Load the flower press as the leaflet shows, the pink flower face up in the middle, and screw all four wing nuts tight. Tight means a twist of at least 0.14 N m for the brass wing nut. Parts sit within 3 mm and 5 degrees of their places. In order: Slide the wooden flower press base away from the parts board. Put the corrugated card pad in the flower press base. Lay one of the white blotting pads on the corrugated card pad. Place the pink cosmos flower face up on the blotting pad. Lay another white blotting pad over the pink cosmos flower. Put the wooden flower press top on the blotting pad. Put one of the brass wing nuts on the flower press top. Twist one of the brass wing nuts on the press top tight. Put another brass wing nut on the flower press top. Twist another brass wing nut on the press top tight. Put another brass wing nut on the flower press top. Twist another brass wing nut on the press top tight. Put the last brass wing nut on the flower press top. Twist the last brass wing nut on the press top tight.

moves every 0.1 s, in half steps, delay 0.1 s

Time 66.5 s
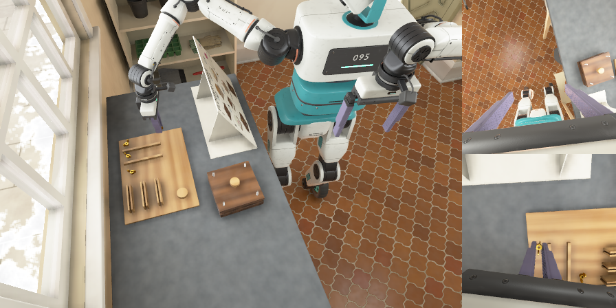C554 R426719436500600500505500400014e466613484 L584651376500600500400500490128e657596397

R501500496 L502500499
hold
hold
hold
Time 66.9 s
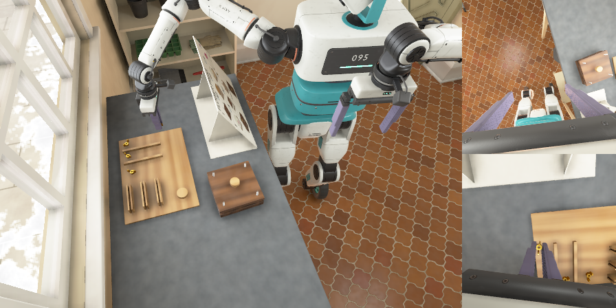C554 R426719438500600500504500400014e467613488 L583651376500600500400500492128e655596395

hold
R527468474500492500500
R554438446500486500500
R566430437502484501500
R569436433501482498500
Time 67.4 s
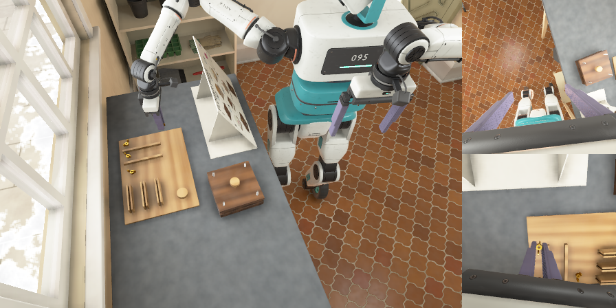C554 R431712432500600500509500400014e468609488 L583651376500600500400500492128e655596395

R572448430499482498500
R575458427499480498500
R578470423501480498500e480508468
R581480420501480498500
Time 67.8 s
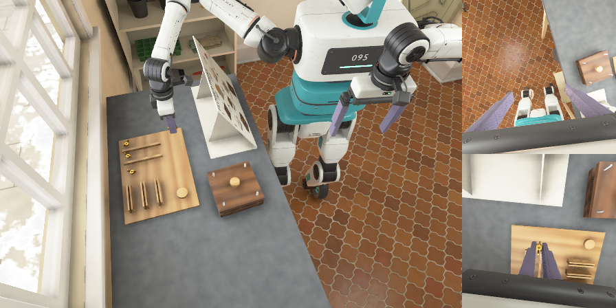C554 R447700417500600500523501403014e468605484 L583651376500600500400500492128e655596395

R581490420498478499500
R581500420498478499500
R579514421498480499500
R576530425499480498500
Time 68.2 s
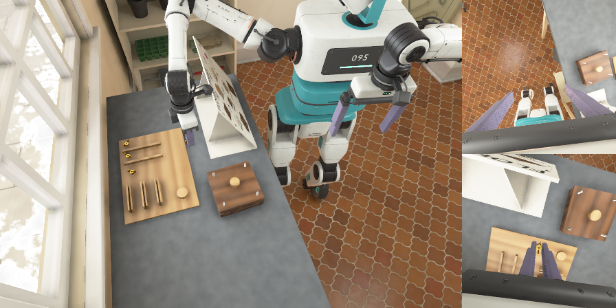C554 R465697400499600500538501408014e461610472 L583651376500600500400500492128e655596395

R570542431499482498500
R559548441498484499500
R537548462
R517542484500496500500
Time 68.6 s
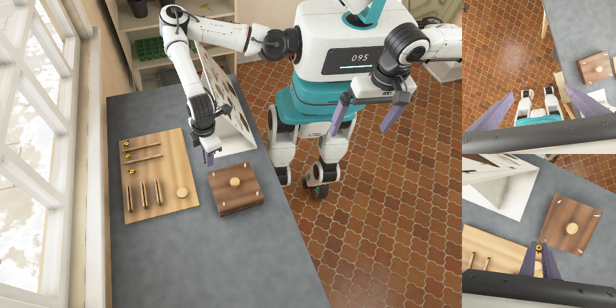C554 R480706385500600500551500414014e455622454 L583651376500600500400500492128e655596396

R505524497
R500508500
hold
hold
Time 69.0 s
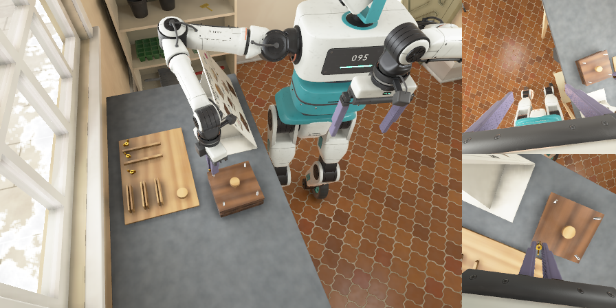C554 R482712383500600500552500415014e454626450 L583651376500600500400500492128e655596396

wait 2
R500506500
R500510500
R500514500
R500514500
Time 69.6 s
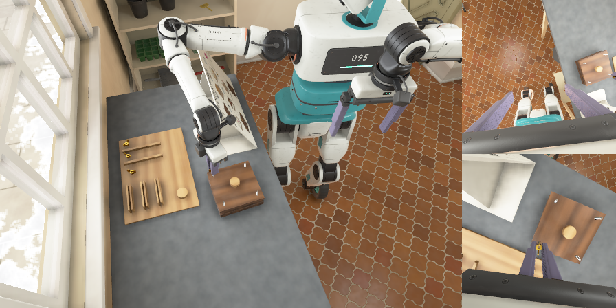C554 R482713383500600500552500415014e454627450 L583651376500600500400500492128e655596395

R500514500
R500512500
R500508500
hold
